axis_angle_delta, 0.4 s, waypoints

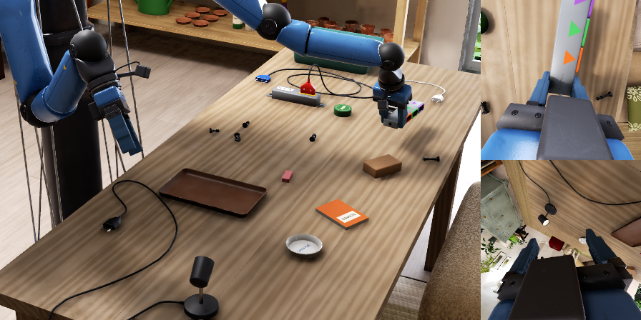R 574 -169 248, 62 6 -78, -69 52 -50, 94. L 530 681 73, -11 33 -94, 95 32 0, 43. Base. Camera 1828 -837 970, -70 53 -47, 59 80 2

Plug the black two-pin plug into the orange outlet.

right position: 0.0 0.0 1.8
left position: 0.1 0.0 1.9; rotation: 0.72 0.65 0.24 0.1; gripper: 3.3
base: 0.0 0.0 0.0
